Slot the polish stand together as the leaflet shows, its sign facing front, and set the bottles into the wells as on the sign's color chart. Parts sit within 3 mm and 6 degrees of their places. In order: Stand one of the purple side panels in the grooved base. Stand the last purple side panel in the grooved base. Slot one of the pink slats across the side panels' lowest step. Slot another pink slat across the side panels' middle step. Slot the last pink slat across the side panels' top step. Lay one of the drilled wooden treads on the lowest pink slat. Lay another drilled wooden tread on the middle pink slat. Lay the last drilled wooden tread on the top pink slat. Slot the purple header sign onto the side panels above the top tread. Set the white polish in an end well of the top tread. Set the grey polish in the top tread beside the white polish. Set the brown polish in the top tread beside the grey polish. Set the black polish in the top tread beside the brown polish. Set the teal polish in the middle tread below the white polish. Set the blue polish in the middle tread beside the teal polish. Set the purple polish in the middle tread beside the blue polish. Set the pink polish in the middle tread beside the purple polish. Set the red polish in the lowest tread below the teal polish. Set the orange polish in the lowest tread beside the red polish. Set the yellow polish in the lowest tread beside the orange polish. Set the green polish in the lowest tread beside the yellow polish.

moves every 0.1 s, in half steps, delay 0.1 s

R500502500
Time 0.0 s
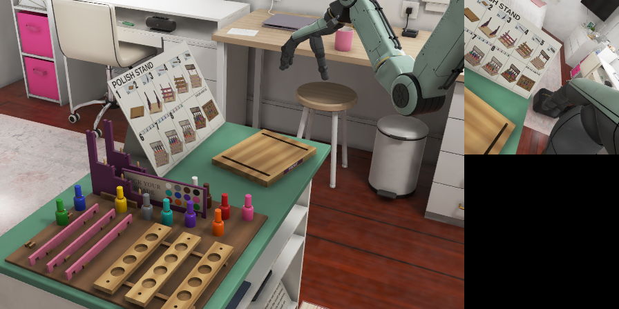C528 R556633632500600500420500560115t519487648i527625649m505626650r484626645e611617547

B500500502
B500500507
B500500514
B500500522
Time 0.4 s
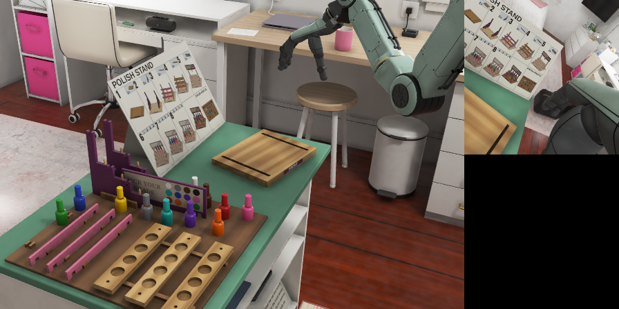C528 R554633631500600500419500559115t519487648i527625649m505626650r484626645e611617547

R498502499 B500500529
B500500535
R499502497 B500500540
B500500546
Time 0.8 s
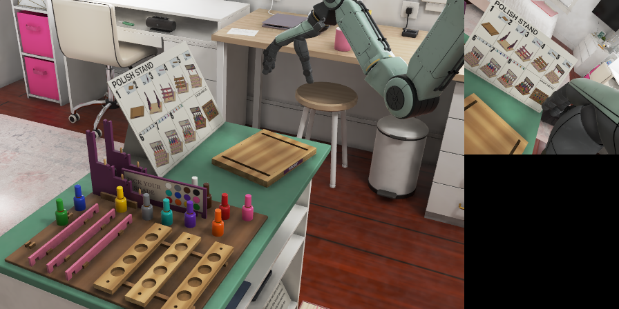C528 R541633622500600500414500551115t519487648i527625649m505626650r484626645e606617544

B500500551
R498502499 B500500555
B500500558
B500500562
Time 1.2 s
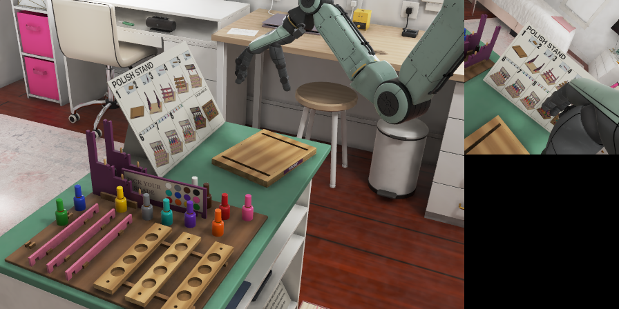C528 R519633601500600500406500534115t519487648i527625649m505626650r484626645e597617535

B500500564
B500500565
B500500566
B500500566
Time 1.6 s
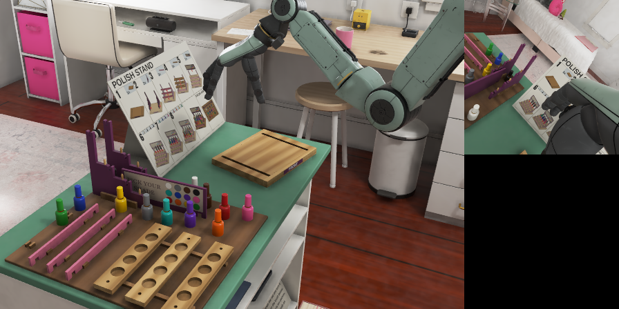C528 R503633577500600500401500517115t519487648i527625649m505626650r484626645e591617528

B500500566
B500500564
B500500562
B500500558
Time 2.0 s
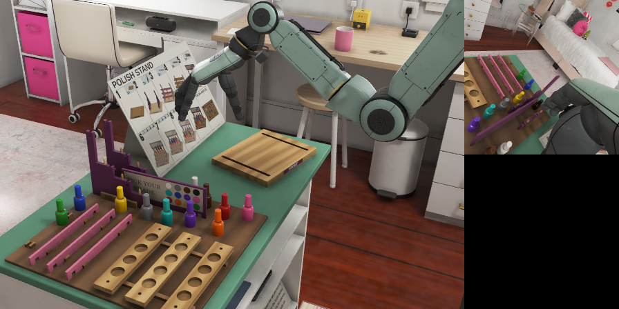C528 R488633543500600500400500494115t519487648i527625649m505626650r484626645e585617514

B500500554
B500500550
B500500546
B500500540
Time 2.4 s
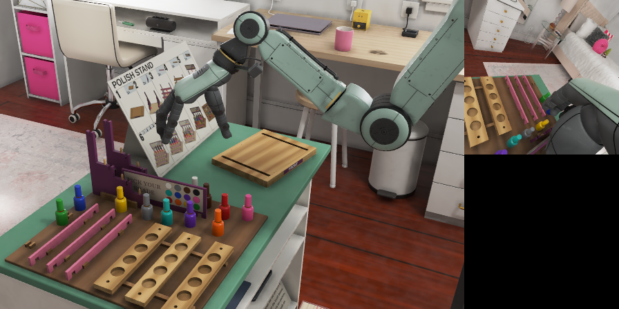C528 R482633521500600500402500480115t519487648i527625649m505626650r484626645e583617507

B500500534
R501502503 B500500528
B500500521
B500500514
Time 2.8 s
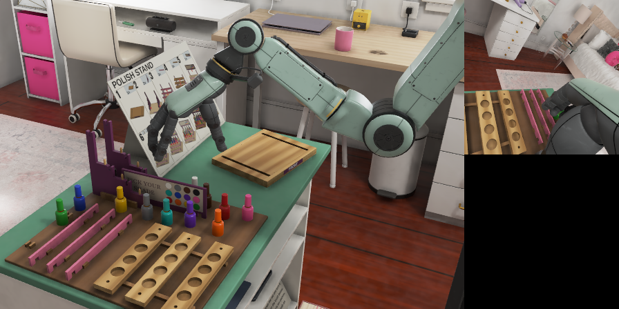C528 R481633505500600500404500470115t519487648i527625649m505626650r484626645e582617500

R499502502 B500500507
B504500502
B514500500
B527500499
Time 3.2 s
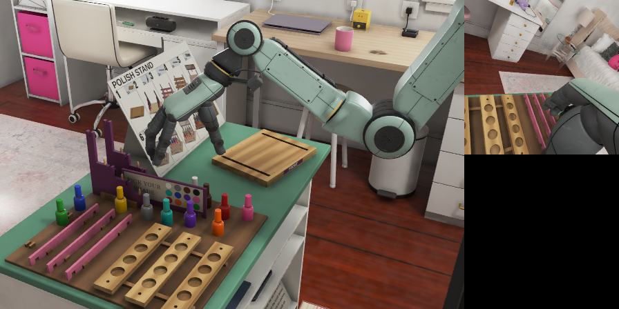C528 R479633501500600500405500468115t519487648i527625649m505626650r484626645e579617498

B539500500
B547500500
B550500500
B549500501
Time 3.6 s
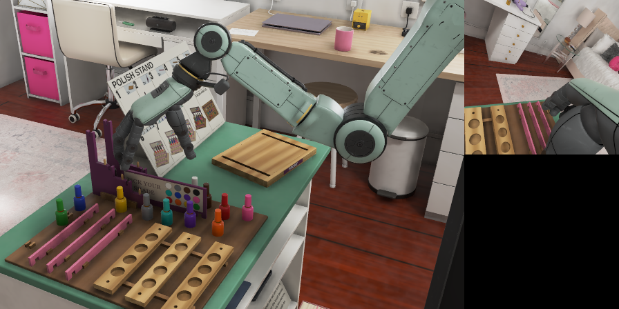C528 R459634495500600500405500468115t519487648i527625649m505626650r484626645e561617492

B544500501
B535500500
B523500500
B511500500
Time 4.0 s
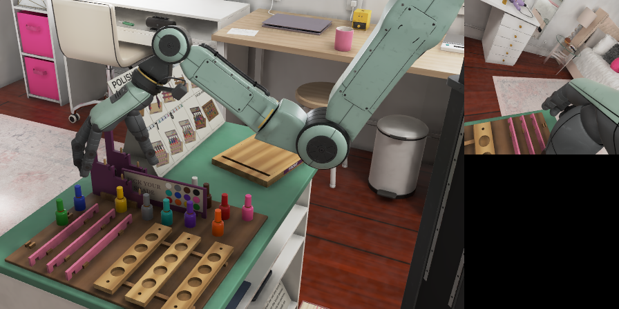C528 R445634490500600500405500468115t519487648i527625649m505626650r484626645e548617487

B502500493
B499500480
R503500503 B499500466
B500500455
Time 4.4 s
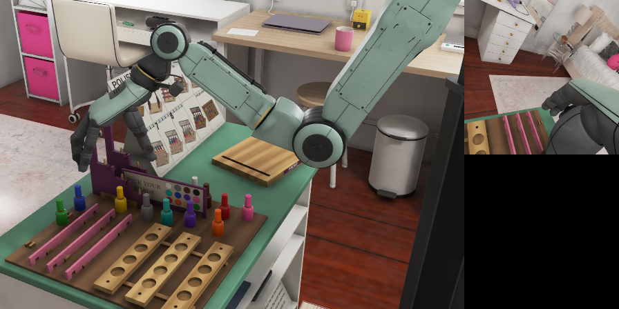C528 R445633496500600500404500472115t519487648i527625649m505626650r484626645e545617488

B500500449
R499502502 B500500448
B500500451
B500500460
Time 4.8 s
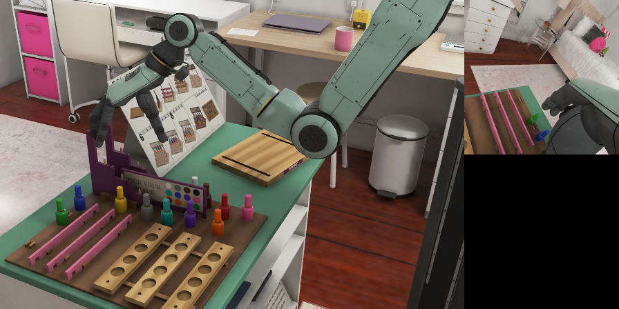C528 R448633521500600500401500487115t519487648i527625649m505626650r484626645e547617497

B500500473
R499504497 B500500488
R499504496
hold
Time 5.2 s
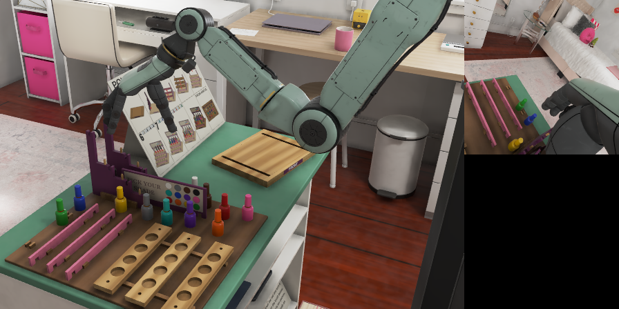C528 R451633532500600500400500494115t519487648i527625649m505626650r484626645e548617502

hold
hold
hold
hold
Ri501500500m501500500r500482501
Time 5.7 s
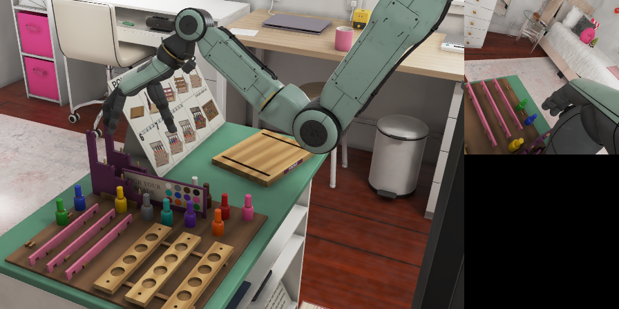C528 R451633532500600500400500494115t519487648i527625649m505626650r484626645e548617502

Ri503500500m502500500r500449490
Rm503500500r502427457
Rr503444438
Rr503476448
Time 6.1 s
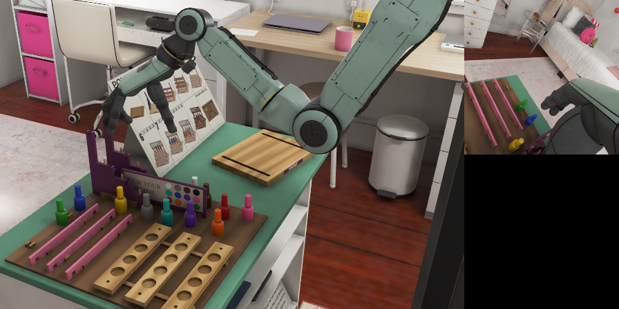C528 R451633531500600500400500494115t519487648i530625649m507626650r484572633e548617502

hold
Rr500501492
R499502502t500501500i500496501m500499500r500500498
R494506511500504500500t500504501i500493501m500496500
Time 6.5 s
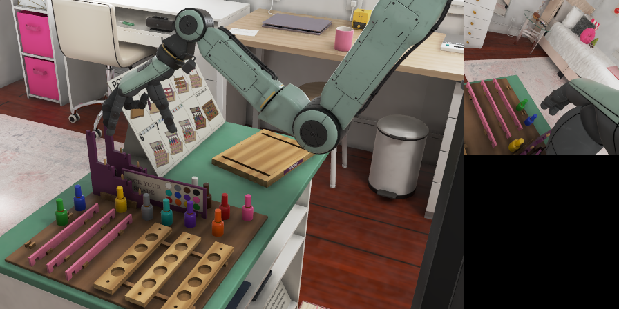C528 R451633531500600500400500494115t519487647i530625649m508626650r487548581e548617502

R489512519498510499500t500507501i501490501m500492500
R487516525496520501500t500510501i501490500m500490500
R486516527496528501500t500511500i500490499m500489500
R487518525496538501500t500511500i500490500m500489500
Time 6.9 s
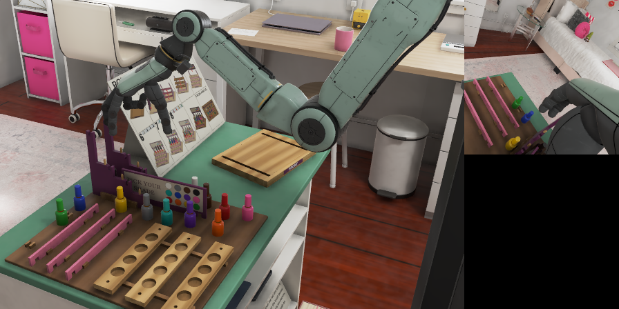C528 R449636536500600498400500506099t520496649i531612650m508616650r487548580e547616503

R484520526493546502500t500510500i500490500m500489500
R484524528492552504500t500510500i500490500m500489500
R485524531492556504500t500511500i500489500m500489500
R486524529494558506500t500511500i500489500m500489500
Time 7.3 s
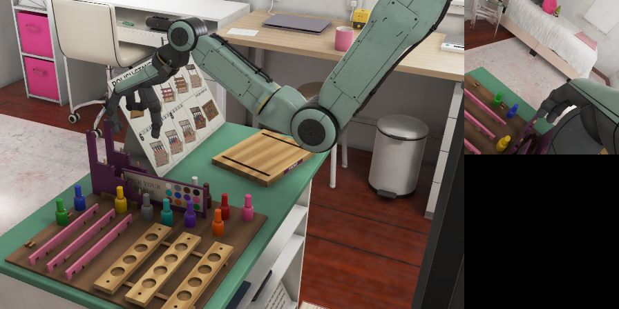C528 R445640542497600492409501541072t520509649i531599650m508602650r487548580e547616502

R484526528494558506500t500510500i500489500m500489500
R486526529495558507500t500510500i500489500m500489500
R486524529495558507500t500509500i500489500m500489500
R484526528495556507500t500509500i500489500m500489500
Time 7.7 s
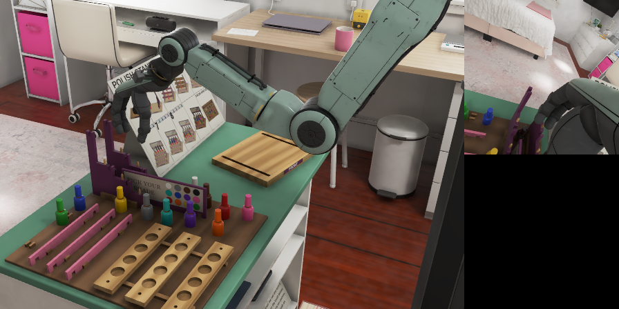C528 R442645548489599489432501573049t520520649i531587650m508590650r487548580e546616500

R483526530497558509500t500510500i500494500m500489500
R484526528499558510500t500510500i500495500m500495500
R484526526499558508500t500506500i500499500
R482524528501558509500t500506499i499494499m500496499r500500499
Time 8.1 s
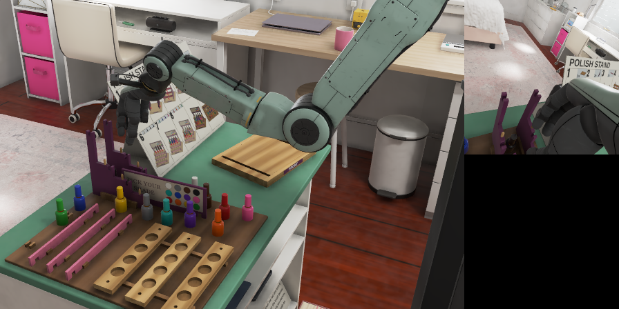C528 R438650555479597493470501595026t520532649i531577650m508577650r487548580e542614500

R482524528501558509500t499500500i500499500m500499500
R483524526501554509500t500502500m500498500
R481524525501550509500t500508498i500497499m500497499r500500499
R484522522502542507500t500501500i500501500m500499500r500500501
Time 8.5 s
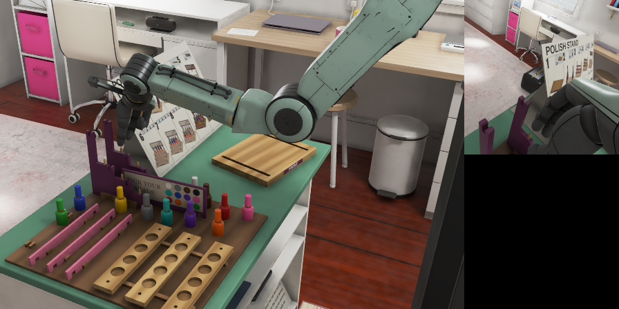C528 R434655561471596503513500599020t519536649i531574650m508576650r487548579e532608500

R486522516502534505500t500500501i500501500r500500501
R490524511503526503500t500497501
R493524508502516501500
R497516503502508501500
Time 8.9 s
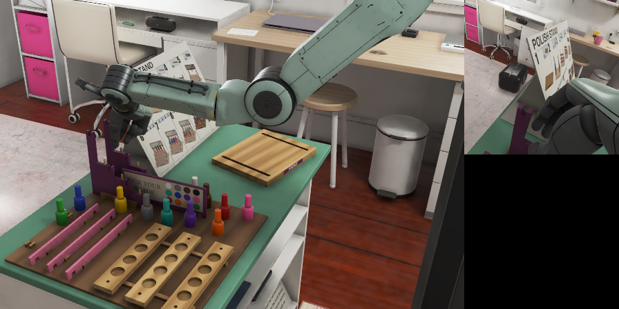C528 R431660566469594513540500592017t519538649i531574650m508574650r487548580e522601502

R501506503
hold
hold
hold
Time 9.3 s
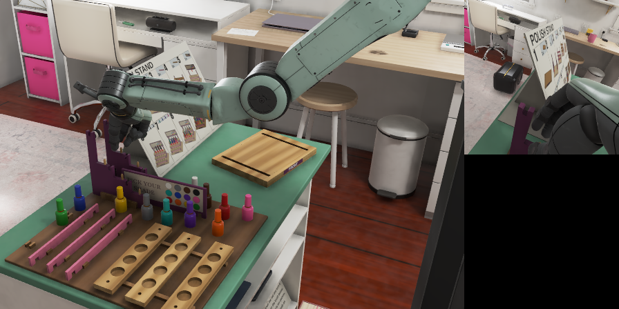C528 R431662567469594515543500590018t520538649i531575650m508574650r487548580e520599503

hold
hold
R498504499
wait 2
R500516500
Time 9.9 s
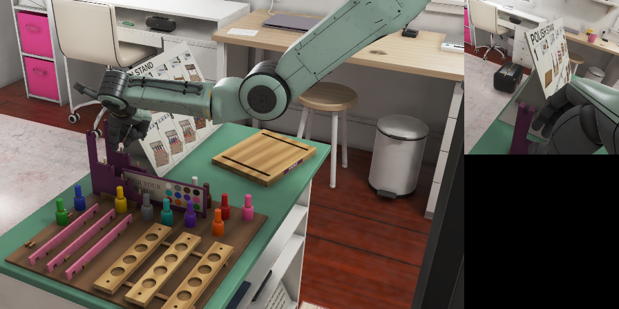C528 R431662567469594515543500590018t520538649i531575650m508574650r487548580e520599503

R502530501
R502538501
R499540502
R500534500498500499500
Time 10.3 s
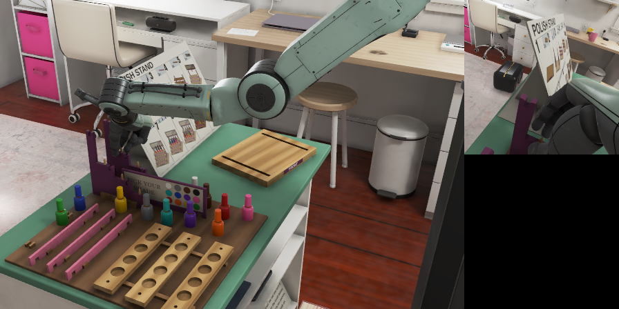C528 R431667567469594515543500590018t520538649i531575650m508574650r487548580e519598503

R501522498
hold
R500504500
Rt500502500i500499500m500499500
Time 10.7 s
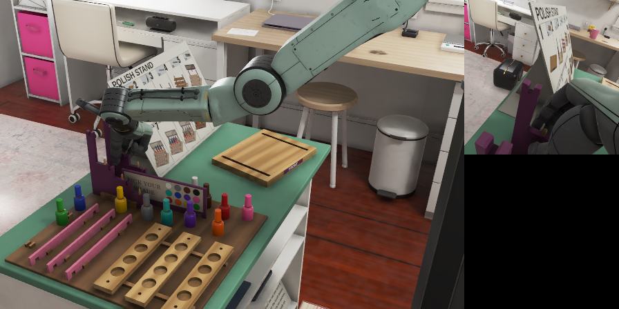C528 R431672567469594514543500590018t520538649i531575650m508574650r487548580e518596504

Rt500505500i500495500m500495500
Rt500505500
Rt500505500i500495500m500495500
Rt500504500i500495500m500495500
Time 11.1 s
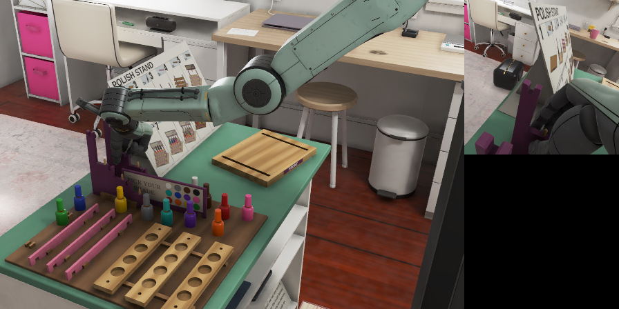C528 R431672567469594514543500590010t520541649i531571650m508571650r487548580e517596504

Rt500504500i500495500m500495500
Rt500501500i500499500m500499500
Rt500507497i499498498m500498498r500500499
Rt501514495i499496498m499496497r500500496
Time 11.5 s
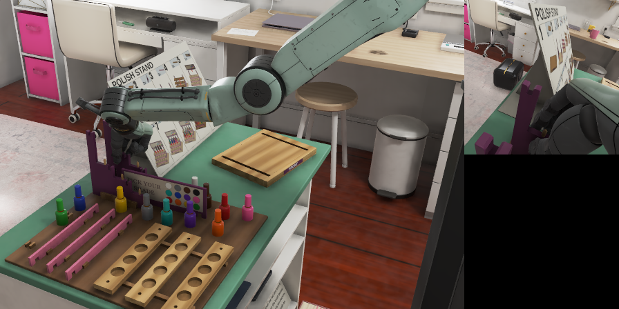C528 R431672567469594514543500590006t520542649i531568650m508568651r487548580e518596504

Rt501517494i499493497m499493496
Rt501515495r500500496
R498492499r500500497
R500480500i498493498r500500497
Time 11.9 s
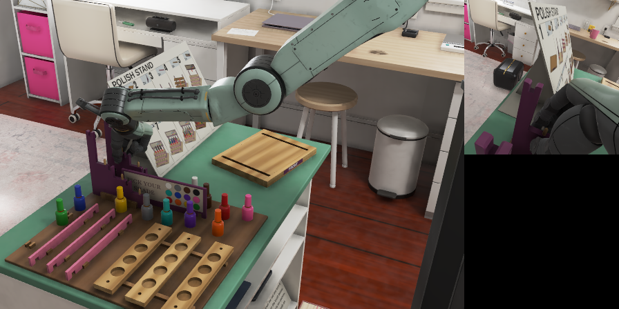C528 R431672567469594514543500590004t520545648i531568650m508568649r487548576e517596504

R500470500r500500497
R504466501r500501497
R514466503
R528470504498502499500t502514495r500501497
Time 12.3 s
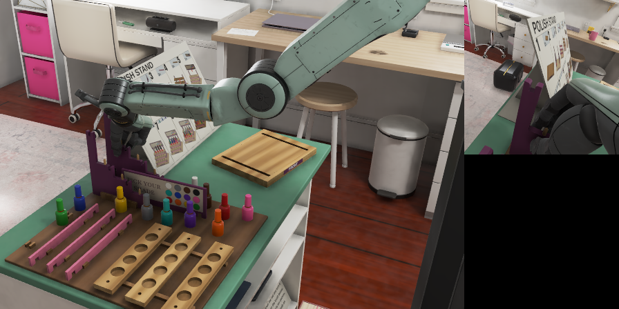C528 R431666567469594514543500590004t519545648i530568650m508568649r487549572e520599503

R545472509496502499500
R561474515497502497500
R576476520498502495500r500501498
R584476525496502494500
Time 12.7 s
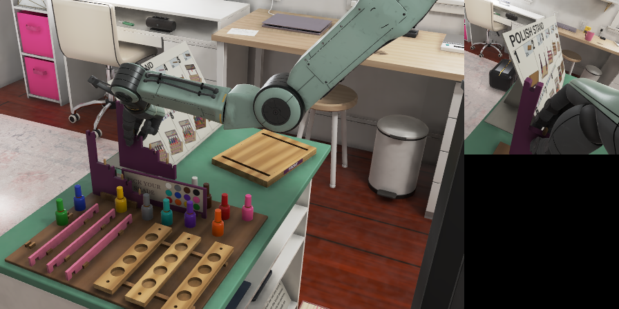C528 R443658569471595513544502590004t519545648i530568650m508568649r487550569e532608502

R590482533497504497500
R591488542497504497500r499501499
R588496552498506495500
R581500560499506496500
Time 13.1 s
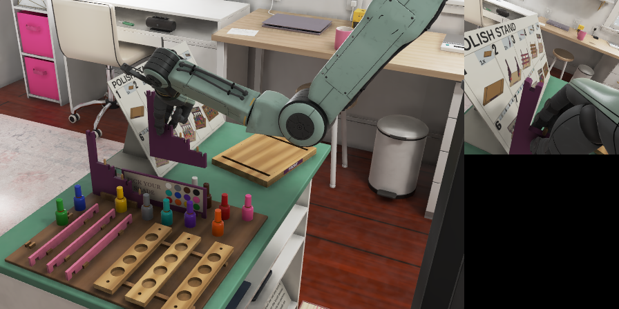C528 R463654577473596511546503589004t519545648i530568650m508568649r486551567e545615504

R577504565501506496500
R576508567503508497500
R574508568503508499500
R576508569501506498500
